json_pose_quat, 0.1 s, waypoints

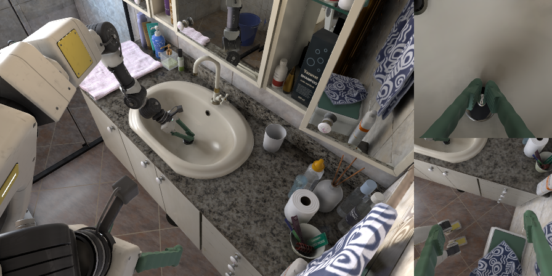R 427 -10 1272, 14 41 -90, 97 -25 4, 124. L 409 666 720, 70 1 -72, 2 -100 0, 5. Camera 553 -154 1770, -5 62 -79, 99 10 2
{"right": {"position": [0.427, -0.010, 1.272], "rotation": [0.121, -0.768, -0.601, -0.188], "gripper": 0.124}, "left": {"position": [0.409, 0.666, 0.720], "rotation": [0.002, -0.926, -0.008, -0.376], "gripper": 0.005}}

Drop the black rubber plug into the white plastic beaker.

{"left": {"position": [0.409, 0.666, 0.730], "rotation": [0.002, -0.926, -0.008, -0.377], "gripper": 0.002}}
